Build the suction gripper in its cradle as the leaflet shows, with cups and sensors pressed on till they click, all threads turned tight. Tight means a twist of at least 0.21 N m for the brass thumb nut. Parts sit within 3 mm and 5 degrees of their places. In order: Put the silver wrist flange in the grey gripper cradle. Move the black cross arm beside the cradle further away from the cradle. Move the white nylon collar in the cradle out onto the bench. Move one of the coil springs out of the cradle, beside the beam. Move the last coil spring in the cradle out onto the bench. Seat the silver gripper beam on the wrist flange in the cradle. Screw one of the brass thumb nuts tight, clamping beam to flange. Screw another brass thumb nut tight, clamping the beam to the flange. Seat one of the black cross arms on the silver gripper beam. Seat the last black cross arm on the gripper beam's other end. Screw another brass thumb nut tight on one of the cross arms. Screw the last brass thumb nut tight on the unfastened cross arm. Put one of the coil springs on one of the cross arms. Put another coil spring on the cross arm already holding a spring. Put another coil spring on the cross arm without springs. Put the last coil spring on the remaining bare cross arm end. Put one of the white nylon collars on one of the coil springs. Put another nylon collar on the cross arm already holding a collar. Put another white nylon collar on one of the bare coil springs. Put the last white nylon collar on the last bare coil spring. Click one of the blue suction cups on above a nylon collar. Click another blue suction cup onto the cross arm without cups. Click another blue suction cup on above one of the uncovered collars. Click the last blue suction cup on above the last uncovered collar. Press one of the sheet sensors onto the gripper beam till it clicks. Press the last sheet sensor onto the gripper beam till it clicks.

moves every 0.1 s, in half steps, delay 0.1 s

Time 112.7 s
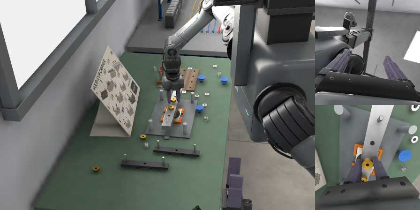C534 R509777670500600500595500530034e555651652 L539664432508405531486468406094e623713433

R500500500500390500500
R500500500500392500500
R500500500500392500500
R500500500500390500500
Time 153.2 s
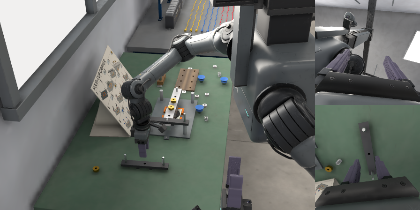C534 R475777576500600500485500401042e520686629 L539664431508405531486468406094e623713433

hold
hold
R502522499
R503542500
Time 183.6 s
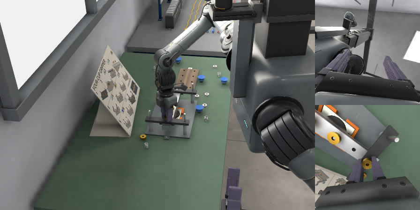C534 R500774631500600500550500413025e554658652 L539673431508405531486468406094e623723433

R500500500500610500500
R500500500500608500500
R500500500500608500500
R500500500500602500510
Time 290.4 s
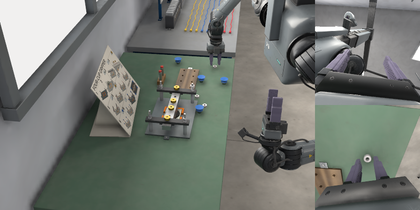C534 R574790782500600499600500506034e601661741 L584673521508405531487468406094e668723523

hold
hold
R499518498
R499532498500500500466
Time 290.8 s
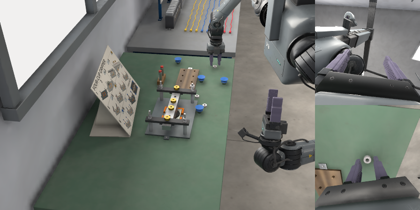C534 R573791783500600500600500506034e601662741 L584673521508405531487468406094e668723523

R499524498
hold
hold
hold
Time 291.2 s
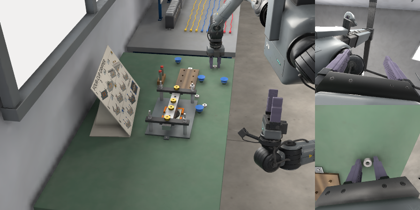C534 R573795782500600500600500506026e599666741 L584673521508405531487468406094e668723523

hold
hold
hold
R490474500
R476448502
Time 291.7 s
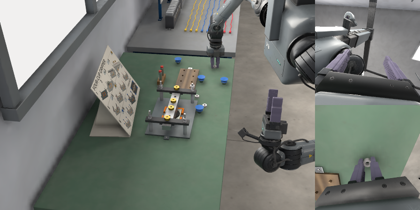C534 R573794782500600500600500506020e599666741 L584673521508405531487468406094e668723523

R439442508
R403452504
R384462496
R380466494
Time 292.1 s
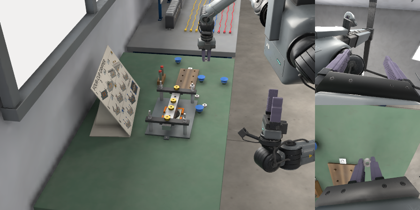C534 R557783783499600500600501506020e598663741 L584673521508405531487468406094e668723523

R380468489
R383470479502500499500e411538469
R384472468e405522461
R385470456
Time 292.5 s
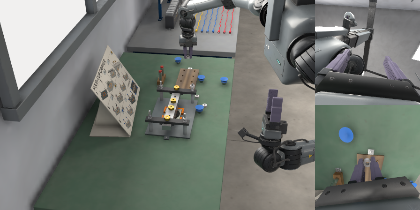C534 R530776779500600500600500506020e582674736 L584673521508405531487468406094e668723523

R394470444
R402470433
R415470420
R426470408
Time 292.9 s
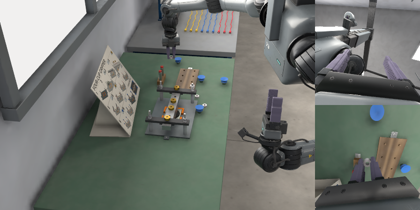C534 R507769766500600500600500506020e564675727 L584673521508405531487468406094e668723523

R440472397
R454474388
R468476384
R479476381
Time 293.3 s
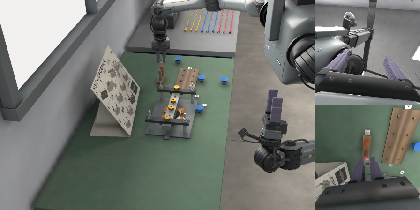C534 R495762742500600501600500506020e562673726 L584673521508405531487468406094e668723523

R487478379e496484501
R496480377e493470501
R504484381e487468497
R510488392e481474492
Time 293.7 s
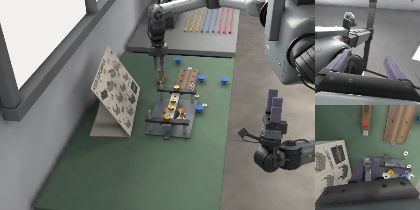C534 R493757715500600501600500506020e562670726 L584673521508405531487468406094e668723523

R511496414e485484491
R509504441e485494491
R505504471
hold
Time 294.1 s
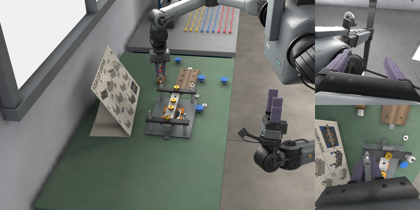C534 R495757698500600500600500506020e559666725 L584673521508405531487468406094e668723523

hold
hold
hold
hold
R498518501
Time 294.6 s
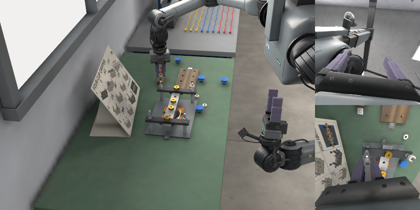C534 R495757698500600500600500506020e558666725 L584673521508405531487468406094e668723523

R497536503
R498538501
R500534500
R501534502
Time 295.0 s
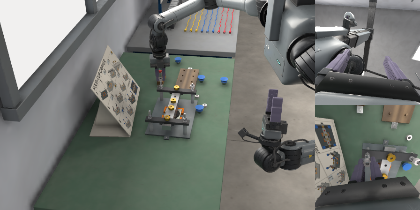C534 R494764698500600500600500506020e557668723 L584673521508405531487468406094e668723523

R501536502
R500522500
R500508500
hold
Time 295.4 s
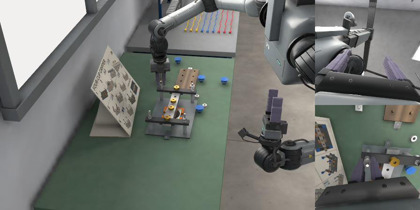C534 R494770699500600500600500506020e557671722 L584673521508405531487468406094e668723523

R500500500
R500500500500500500510
hold
hold
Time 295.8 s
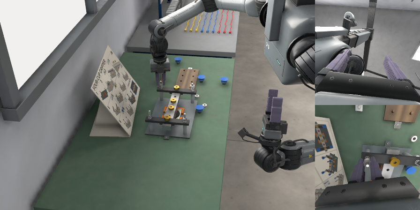C534 R494770699500600500600500506020e557671722 L584673521508405531487468406094e668723523

hold
hold
hold
R502496499
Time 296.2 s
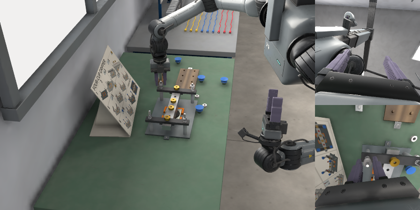C534 R494770699500600500600500506030e557671722 L584673521508405531487468406094e668723523

R504472499
R515450503500502500500
R556466512500510500500
R599496518500516500500
